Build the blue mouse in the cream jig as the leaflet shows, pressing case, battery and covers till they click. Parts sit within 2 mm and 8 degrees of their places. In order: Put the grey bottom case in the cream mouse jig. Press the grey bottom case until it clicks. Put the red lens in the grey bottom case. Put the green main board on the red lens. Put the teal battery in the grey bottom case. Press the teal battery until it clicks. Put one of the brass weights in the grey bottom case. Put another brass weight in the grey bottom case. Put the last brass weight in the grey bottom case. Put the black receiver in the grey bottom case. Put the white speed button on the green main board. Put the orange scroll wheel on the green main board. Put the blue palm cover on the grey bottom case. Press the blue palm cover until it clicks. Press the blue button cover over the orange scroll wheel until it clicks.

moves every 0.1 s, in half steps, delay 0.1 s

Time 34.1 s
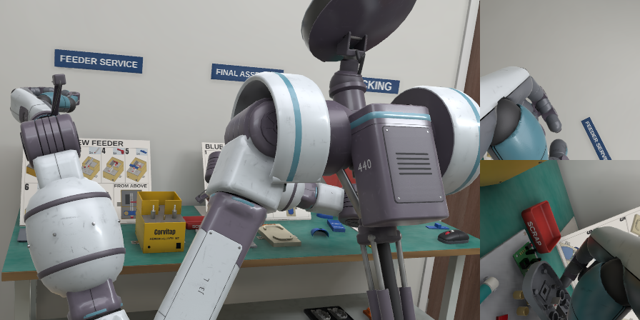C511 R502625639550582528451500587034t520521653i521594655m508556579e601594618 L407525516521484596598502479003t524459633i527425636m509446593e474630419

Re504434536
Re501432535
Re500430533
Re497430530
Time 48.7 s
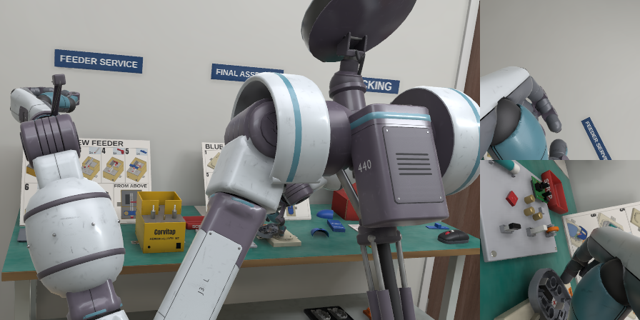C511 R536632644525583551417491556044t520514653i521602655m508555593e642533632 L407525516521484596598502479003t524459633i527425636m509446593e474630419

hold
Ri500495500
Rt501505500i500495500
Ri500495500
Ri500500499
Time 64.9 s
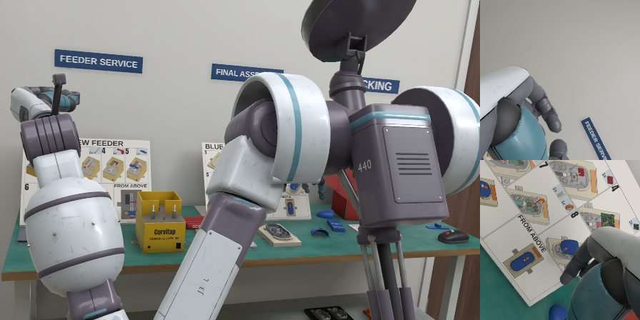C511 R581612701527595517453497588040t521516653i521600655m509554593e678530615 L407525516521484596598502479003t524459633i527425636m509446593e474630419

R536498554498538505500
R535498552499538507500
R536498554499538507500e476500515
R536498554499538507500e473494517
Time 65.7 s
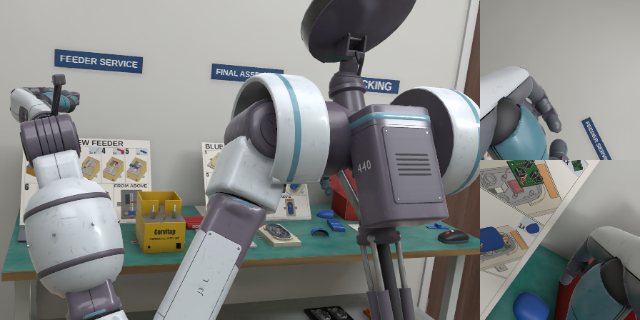C511 R596612721522598499505500600040t521516653i521600655m509554593e668531621 L407525516521484596598502479003t524459633i527425636m509446593e474630419

R517498527501518502500
R509498514503510501500
hold
R502500499500500500500
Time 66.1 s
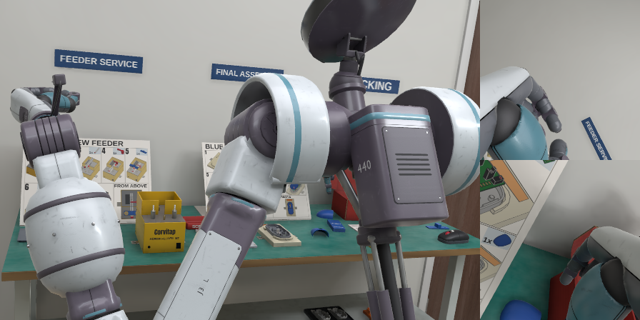C511 R598611725520598498514499599040t521516653i521600655m509554593e666532622 L407525516521484596598502479003t524459633i527425636m509446593e474630419

hold
R500500500
hold
L501500502
L500502504500502500500
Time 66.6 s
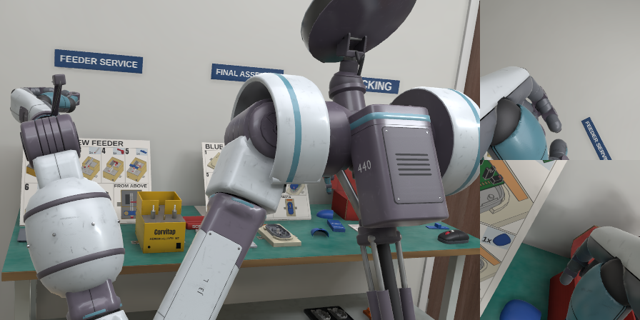C511 R598611725520598497514500599040t521516653i521600655m509554593e666532622 L407525516521484596598502479003t524459633i527425636m509446593e474630419

L501502511501504502500
L501504517499504503500e492506515
L502506523500506504500e488508521
L502506528500508504500e487508524
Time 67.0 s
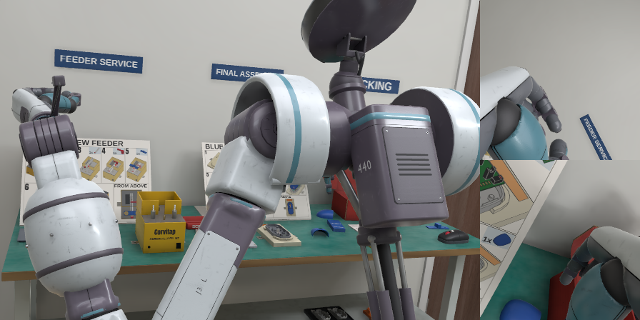C511 R598611725520598497514500599040t521516653i521600655m509554593e666532622 L407526519525485596597504475003t524459633i527425636m509446593e472631421

L502506532501510506500e484506527
L505506540499510507500e480508533
L508508545500512509500e479510536
L510506550500514509500e477508540
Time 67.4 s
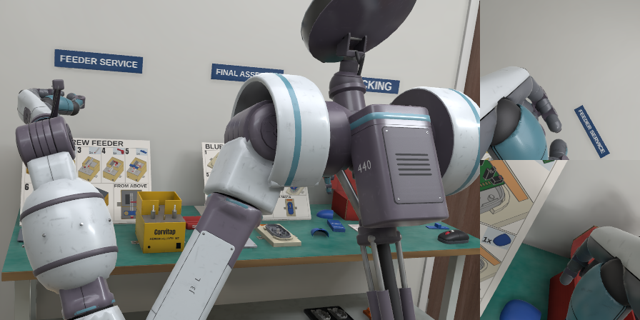C511 R598611725520598497514500599040t521516653i521600655m509554593e666532622 L408527527533486593594509468003t524459633i527425636m509446593e468633428

L513506556501516511500e475508545
L515506561500516513500e470508549
L518506567500518515500e469506552
L522504571501520517500e467504557
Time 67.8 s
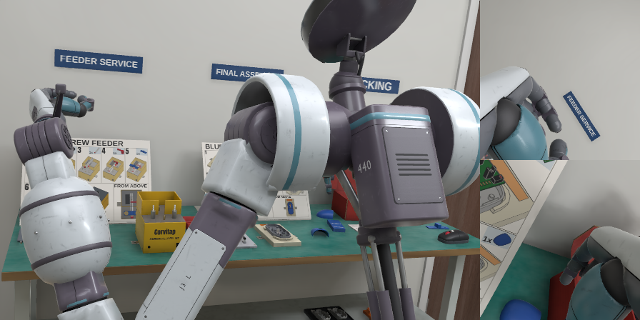C511 R598612725520598497514500599040t521516653i521600655m509554593e666532622 L412528539545489589589517457003t524459633i527425636m509446593e462635438

L527502576501520517500e467502562
L531504580500520520500e466502564
L538504586501522522500e465500567
L542508591502524523500e465498572
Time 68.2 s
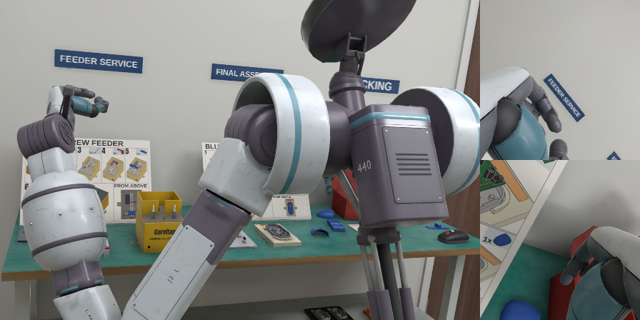C511 R598611725520598497514500599040t521516653i521600655m509554593e666532622 L419529555559496581578529445003t524459633i527425636m509446593e456635451

L552510597501526526500e466494573
L559514603500526529500e466492578
L570518607501528530500e469490581
L578524609502530532500e472488582
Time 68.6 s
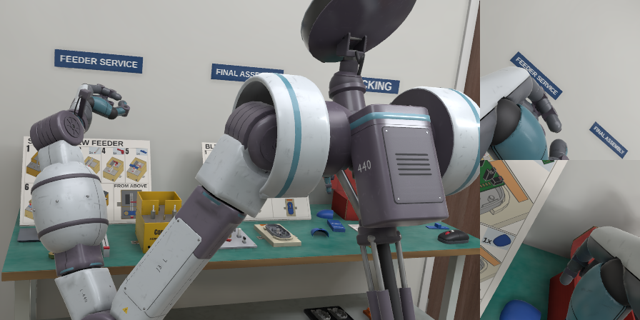C511 R598612725520598497514500599040t521516653i521600655m509554593e666532622 L431533575573508568559543432003t524459633i527425636m509446593e449634467

L586528608503530534500e472484582
L593532604503532534500e474482581
L600532601504532536500e474478581
L607532596505532540500
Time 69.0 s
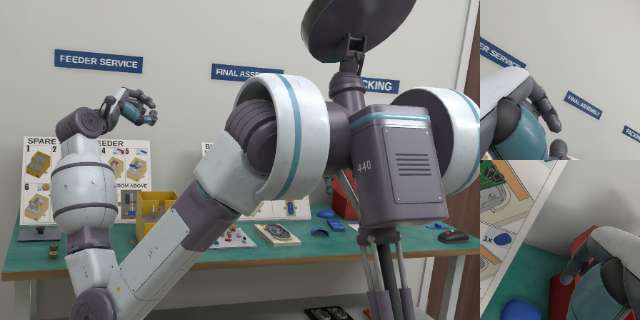C511 R598611725520598497514500599040t521516653i521600655m509554593e666532622 L450539596583526550529556423003t524459633i527425636m509446593e443630484

L610536590508534540500
L613538582508534540500e475468580
L614540575510536540500e473462574
L613544567512536541500e474458572
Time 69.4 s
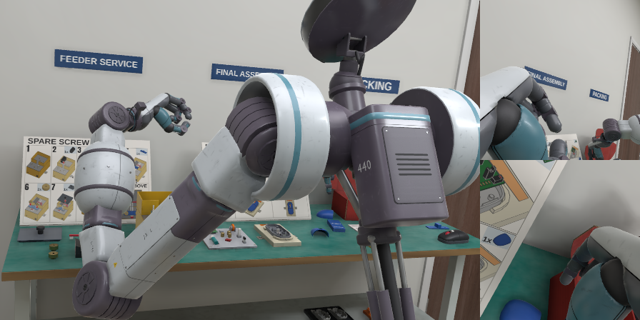C511 R598612725520598497514500599040t521516653i521600655m509554593e666532622 L473548612582547531493564423003t524459633i527425636m509446593e438624501

L609548557512536541500e478458572
L605552550512536541500e480456571
L600554544514536540500e481452568
L592558536516538539500e481450564
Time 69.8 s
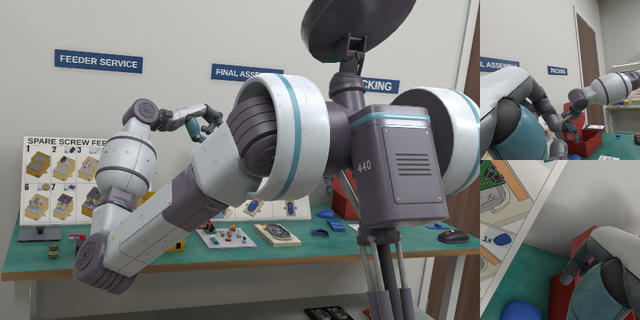C511 R598611725520598497514500599040t521516653i521600655m509554593e666532622 L494559623572567516455563436003t524459633i527425636m509446593e434615515

L584562529516538539500e482448561
L575566524515536537500e482448557
L567566520514536535500e483446554
L556568516513536533500e486446551
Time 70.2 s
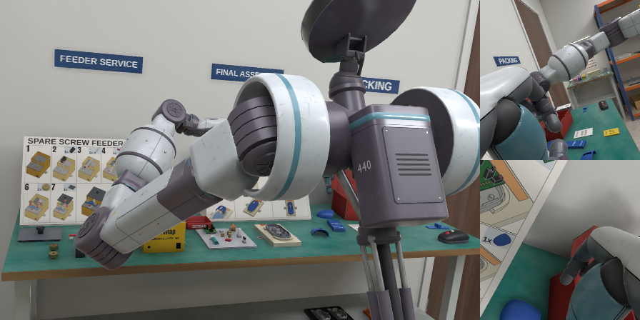C511 R598612725520598497514500599040t521516653i521600655m509554593e666532622 L509573627555583507426553459003t524459633i527425636m509446593e431604527

L545566512513536532500e487446548
L535568508512534530500e487446543
L525566506511534528500e487446539
L515564504508532527500e489446538
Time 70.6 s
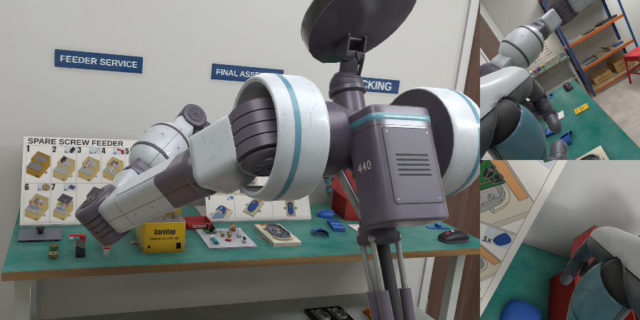C511 R598611725520598497514500599040t521516653i521600655m509554593e666532622 L516588629537593502409537484003t524459633i527425636m509446593e428593536

L506560504507530525500e491448533
L501558502507530523500e492452530
L494554501506528522500e491452528
L489552501505526520500e491456524
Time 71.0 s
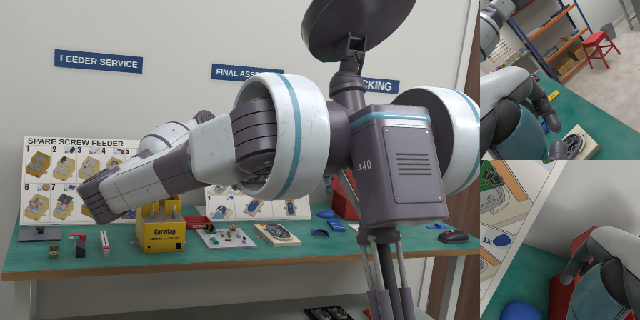C511 R598612725520598497514500599040t521516653i521600655m509554593e666532622 L516601630522598500403522505003t524459633i527425636m509446593e426583543

L485546500504524518500e492456521
L480540500503522516500e493458519
L479538499502520514500e494464516
L477534498501518513500e495466513
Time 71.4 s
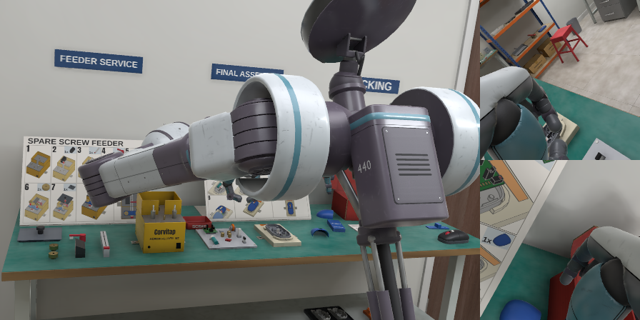C511 R598611725520598497514500599040t521516653i521600655m509554593e666532622 L513609630512599500403511520003t524459633i527425636m509446593e425577546

L479528499501516513500e497470512
L478524499501514511500e496472511
L481520498500512509500e498478510
L484516499499510507500e499482507
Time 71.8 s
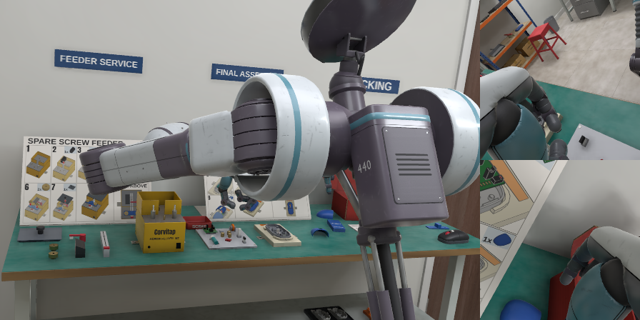C511 R598612725520598497514500599040t521516653i521600655m509554593e666532622 L507615629503600500405503532003t524459633i527425636m509446593e424570548

L487512500501506506500e498484505
L489510501500504504500e497486504
L493506499e499492503
L498502501500502500500
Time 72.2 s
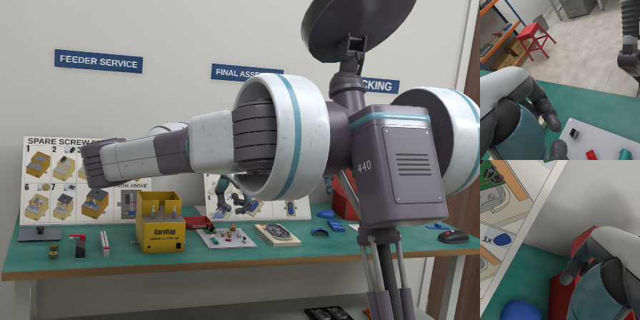C511 R598611725520598497514500599040t521516653i521600655m509554593e666532622 L505617629500600500406500535003t524459633i527425636m509446593e424567549

hold
L500500500
hold
Li500499500
L501512502t500503501i499497500
L501530502t500503500
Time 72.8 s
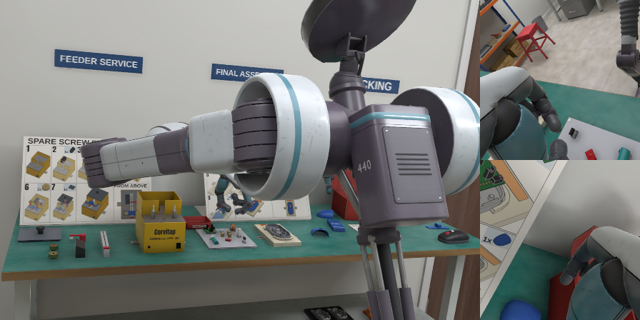C511 R598611725520598497514500599040t521516653i521600655m509554593e666532622 L505617629500600500407500536003t524459633i527425636m509446593e424568549

L501550502
L501560502t500501500
L500560500
L500546500
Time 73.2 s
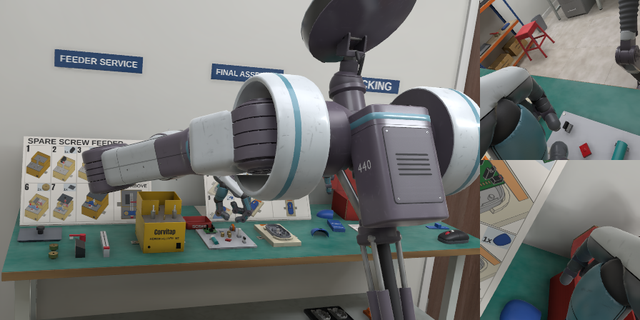C511 R598611725520598497514500599040t521516653i521600655m509554593e666532622 L505627630501600500407501536007t524462633i526422636m509446593e426573549

L500526500e501506497
L502510499
hold
hold
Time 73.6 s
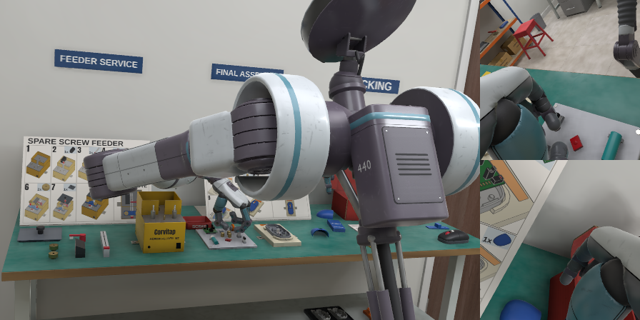C511 R598611725520598497514500599040t521516653i521600655m509554593e666532622 L505632630500600500407500536007t524462633i526422636m509446593e426574548

L496514491
L493526486500502500500
L492530482
L493522486
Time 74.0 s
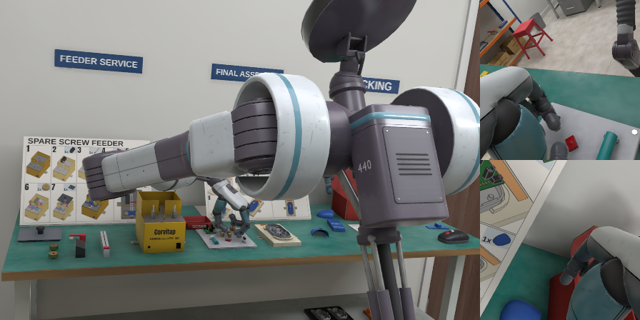C511 R598612725520598497514500599040t521516653i521600655m509554593e666532622 L505635628500600500407500536007t524462633i526422636m509446593e426576547

L496516491
hold
L500500500
hold
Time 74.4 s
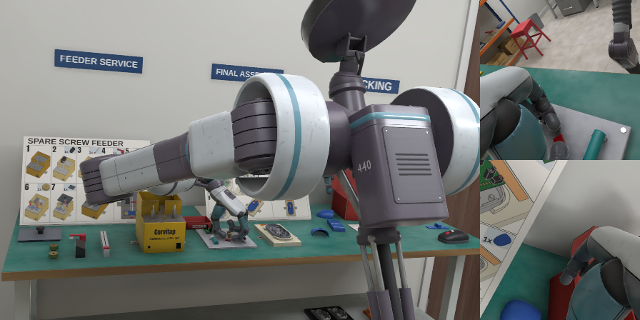C511 R598611725520598497514500599040t521516653i521600655m509554593e666532622 L504638626500600500407500537007t524462633i526422636m509446593e425577545

L500500500
L500504500
L500508500
L500512500
L500512500
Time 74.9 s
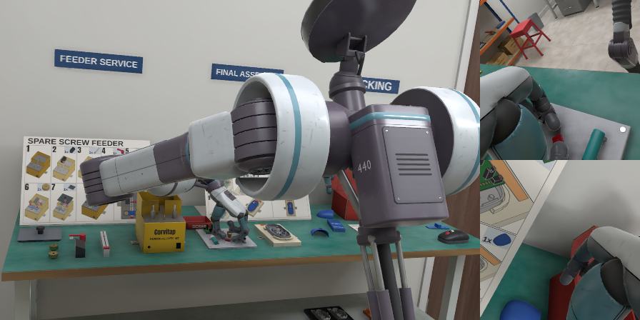C511 R598611725520598497514500599040t521516653i521600655m509554593e666532622 L504640626500600500407500537007t524462633i526422636m509446593e425578545

L500512500
L500498500
Li500499501
hold
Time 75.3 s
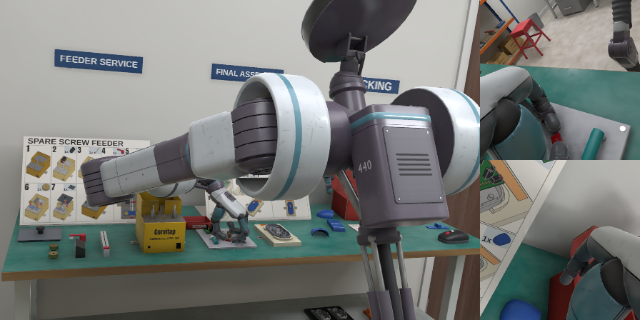C511 R598611725520598497514500599040t521516653i521600655m509554593e666532622 L504640626500600500407500537007t524462633i526422636m509446593e425578545

hold
L500500500
hold
L500502500
L500506500
L500510500
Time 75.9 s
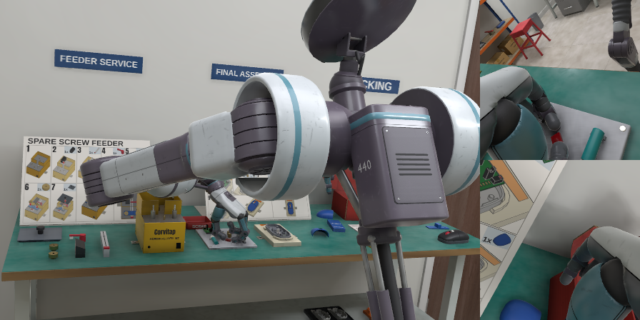C511 R598611725520598497514500599040t521516653i521600655m509554593e666532622 L504640626501600500407500537007t524462633i526422635m509446593e426578545

L500500500
hold
hold
hold
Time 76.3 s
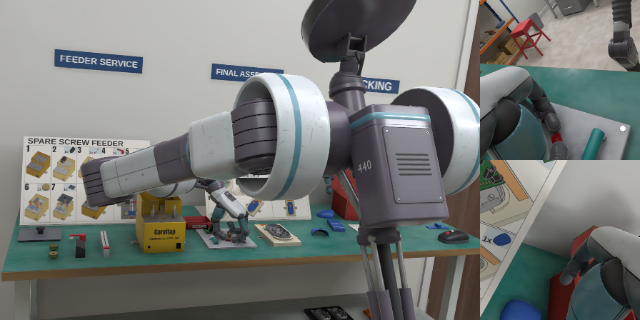C511 R598611725520598497514500599040t521516653i521600655m509554593e666532622 L504640626500600500407500537007t524462633i526422635m509446593e426578545

hold
hold
L498500501502498499500i499500500
L496498500
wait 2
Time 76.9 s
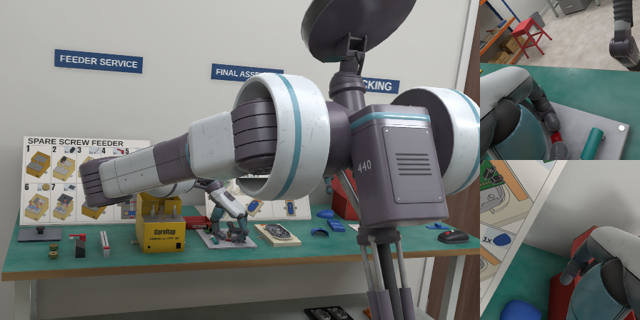C511 R598611725520598497514500599040t521516653i521600655m509554593e666532622 L503640626501600501407500536007t524462633i526422635m509446593e425578544

hold
Lt500498500i500502500
Lt500495500i501505500
hold
Lt500496500i501505500
Lt500501500i500501500
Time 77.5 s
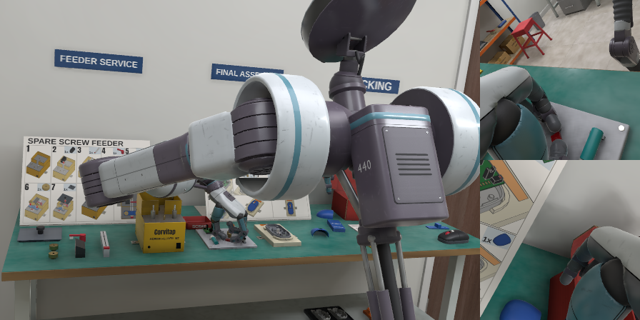C511 R598611725520598497514500599040t521516653i521600655m509554593e666532622 L503639626501600501407501536002t524458634i527425636m509446593e425578544

Lt500499498i500503498m500500498
L500498500t500498498m500501496
L501476502t501496498i501504498
L506452504500498500500m500500496
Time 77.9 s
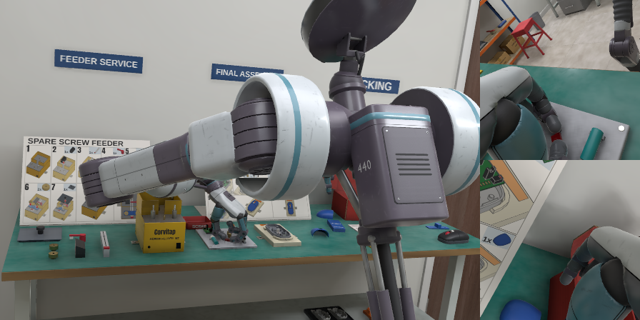C511 R598611725520598497514500599040t521516653i521600655m509554593e666532622 L503639626501600501407501536003t524459633i527427635m509446590e425578544

L524448518500486500500m500500496
L545462530500474500500m500500496
L561480540500466500500m500500496e518496525
L562492544500462500500e520498524
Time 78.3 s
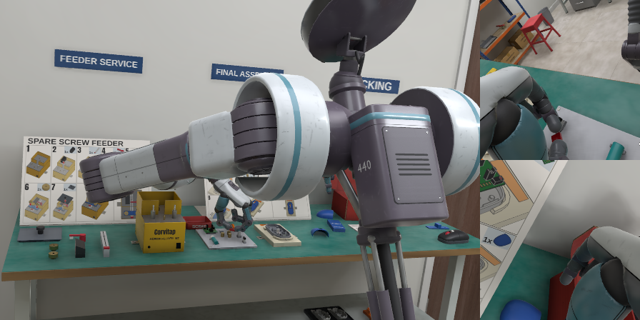C511 R598611725520598497514500599040t521516653i521600655m509554593e666532622 L509630630501600501403500524002t524459633i527427635m509446586e427576548

L565498545500462500500m500500497e522502523
L565500545502462499500m500499497e524506522
L565500545502462499500e524506524
L563500546502460499500e524504524
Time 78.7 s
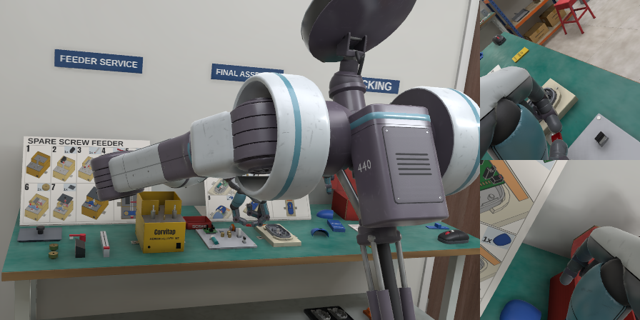C511 R598611725520598497514500599040t521516653i521600655m509554593e666532622 L523629639500600500400500497003t524459633i527427635m509445582e432576554

L565500545504460498500e527504525
L565500545504462498500e527502525
L563500541502464499500
L555504538502466499500
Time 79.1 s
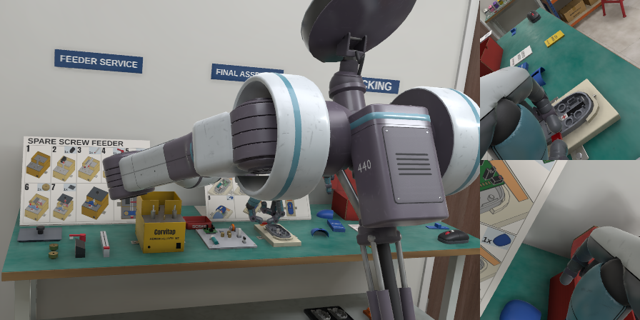C511 R598611725520598497514500599040t521516653i521600655m509554593e666532622 L534629648500600500404500474003t524459633i527427635m509445581e437576558

L540516528503476501500
L523528516504486500500
L510524507
L503510501502498499500
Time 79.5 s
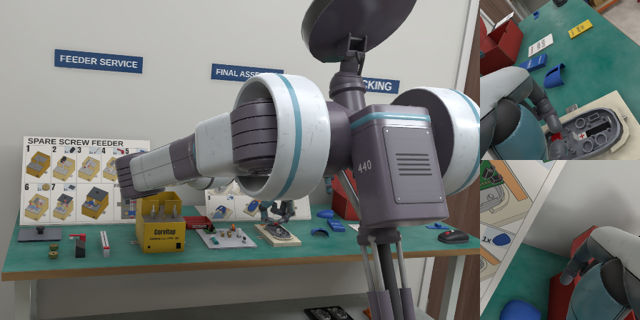C511 R598612725520598497514500599040t521516653i521600655m509554593e666532622 L543633654500600501410500456003t524459633i527427635m509445581e442578562

hold
hold
hold
hold
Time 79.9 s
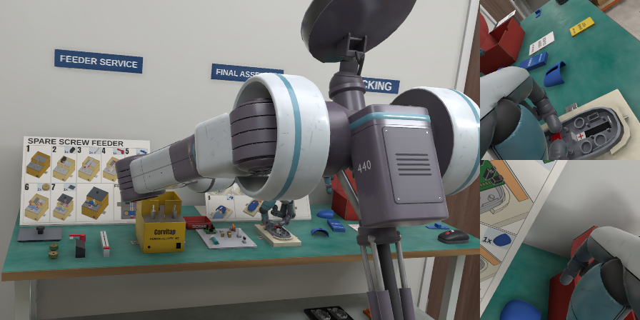C511 R598611725520598497514500599040t521516653i521600655m509554593e666532622 L543633654500600501410501456003t524459633i527427635m509445581e442578562

L498502501500502500500
hold
L500502500500502500500
L500500500500502500500
hold
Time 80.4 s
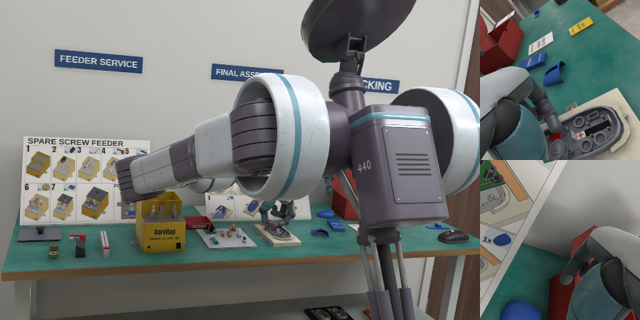C511 R598611725520598497514500599040t521516653i521600655m509554593e666532622 L543634654500600501410501457003t524459633i527427635m509445581e442579562

L500500500498502501500
L500502500
L500502500499504498500
hold
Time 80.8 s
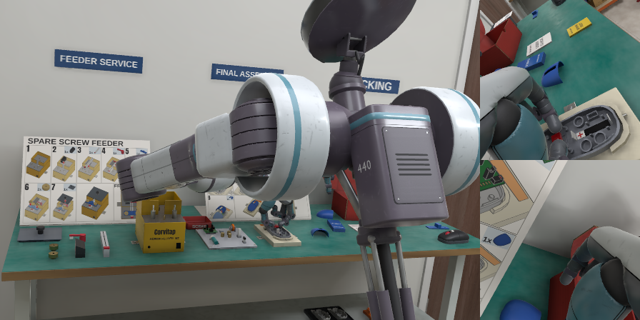C511 R598611725520598497514500599040t521516653i521600655m509554593e666532622 L543634654500600501409500458003t524459633i527427635m509445581e443579562

L500500500500502500500
L500500500500502500500
hold
L500502500500502500500
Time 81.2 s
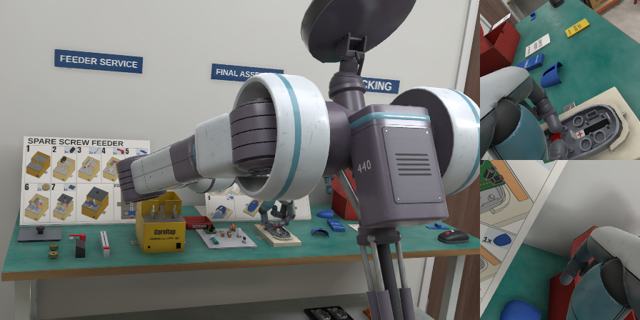C511 R598611725520598497514500599040t521516653i521600655m509554593e666532622 L543634654500600501408501460003t524459633i527427635m509445581e443579562

L500500500498502501500
L500500500498504501500
L501500502500502500500
hold
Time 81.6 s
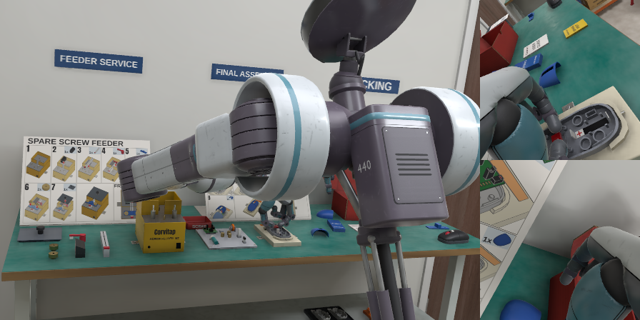C511 R598611725520598497514500599040t521516653i521600655m509554593e666532622 L543634654500600500407500462003t524459633i527427635m509445581e443579563

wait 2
Lt500498499i500502499
Lt500499500i500501500
L500498500t500501500i500499500
hold
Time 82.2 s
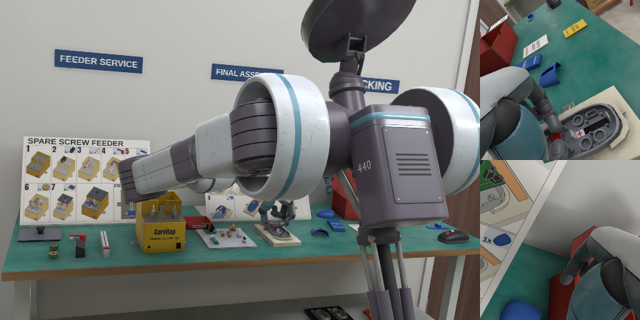C511 R598611725520598497514500599040t521516653i521600655m509554593e666532622 L543634654500600500408500462003t524459633i527427635m509445581e443579563

Lt500502500i500498500
Lt500503500i499495500m500501504
Lt500502500m500500507
Lm500501509
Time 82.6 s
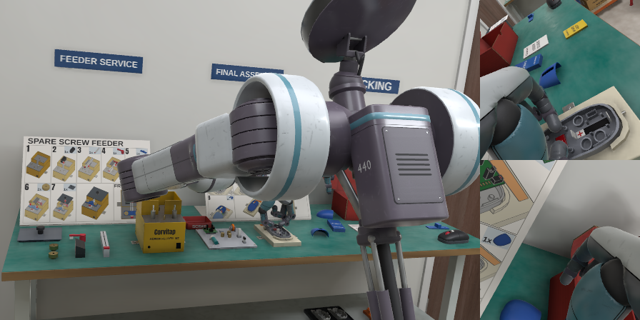C511 R598611725520598497514500599040t521516653i521600655m509554593e666532622 L543634654500600500408500462007t524462633i527423635m509446583e443579563

Lm500500507
Lm500500505
hold
hold
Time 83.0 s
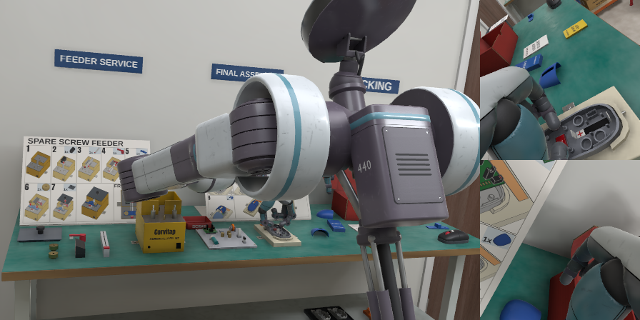C511 R598611725520598497514500599040t521516653i521600655m509554593e666532622 L543634654500600500408500462008t524462633i526421635m509446591e443579563

L499490503
L496472506
L493462514e498474510
L492464517
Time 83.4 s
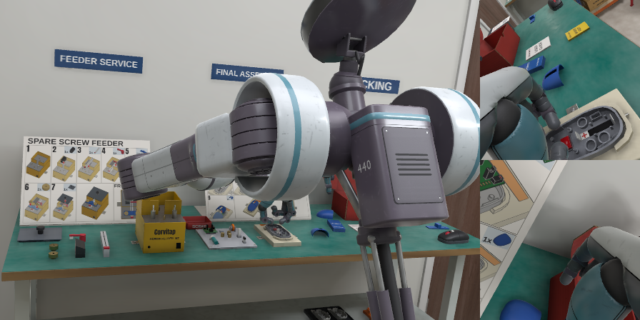C511 R598611725520598497514500599040t521516653i521600655m509554593e666532622 L542630655500600501408501462008t524462633i526421635m509446592e443578563

L494476516
hold
hold
L500500500
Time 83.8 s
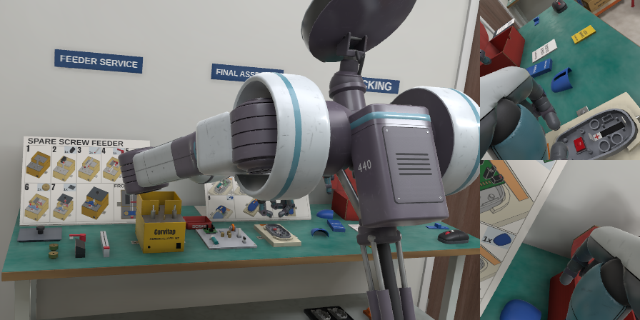C511 R598612725520598497514500599040t521516653i521600655m509554593e666532622 L541626657500600500408500462008t524462633i526421635m509446592e444574565

hold
L495488498
L485472496503500501500
L462466489507498501500
L430480482512498503500
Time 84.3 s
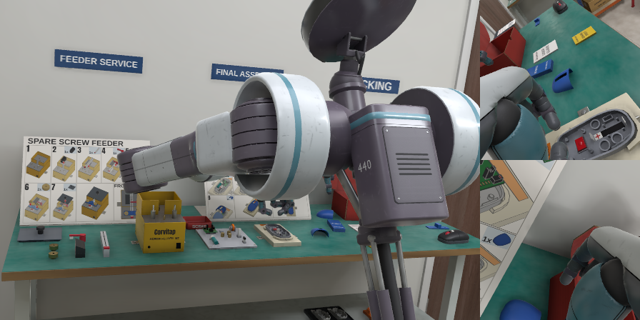C511 R598612725520598497514500599040t521516653i521600655m509554593e666532622 L539622657500600502408501462008t524462633i526421635m509446592e440572563

L404494474516498506500e427492437
L395500474518496505500e422492428
L395500474518496505500e426494422
L397500473518496505500e433496419
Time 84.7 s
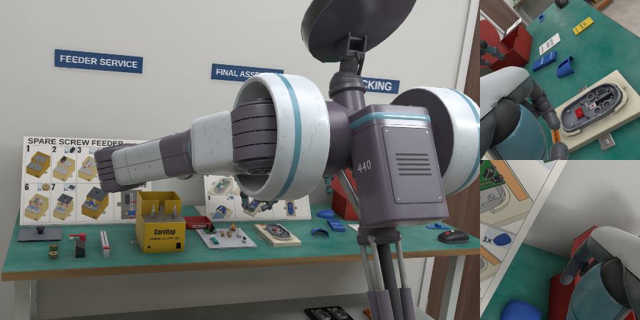C511 R598611725520598497514500599040t521516653i521600655m509554593e666532622 L520621653496599513409502460008t524462633i526421635m509446592e425571549

L397498473519498507500e437494417
L396502471518498505500e441494415
L399506472518496505500
L405510476516496506500
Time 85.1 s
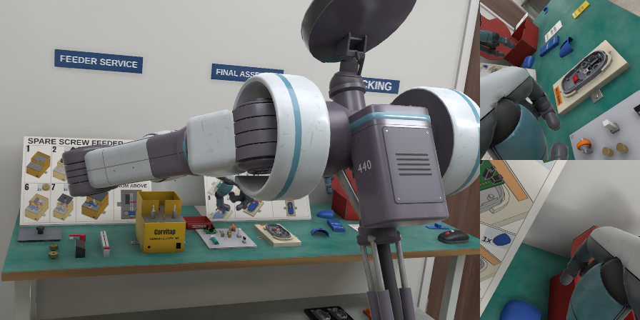C511 R598612725520598497514500599040t521516653i521600655m509554593e667532622 L502621648493597525409504459008t524462633i526421635m509446592e415570536

L428520483513498505500
L461536492
L488536497
hold
